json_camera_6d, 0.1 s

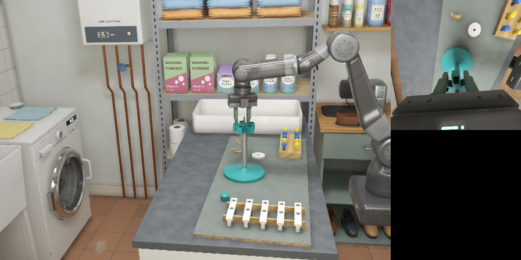R 189 -29 1734, 4 93 35, 100 -7 7, 37. Base. Camera 819, -4 -93 -36
{"arm": {"position": [0.189, -0.029, 1.734], "rotation": [-0.092, -0.348, 0.933, 0.995, -0.067, 0.073], "gripper": 0.037}, "base": [0.000, 0.000, 0.000]}

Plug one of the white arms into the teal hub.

{"arm": {"position": [0.188, -0.041, 1.729], "rotation": [-0.092, -0.348, 0.933, 0.995, -0.066, 0.073], "gripper": 0.040}, "base": [0.000, 0.000, 0.000]}
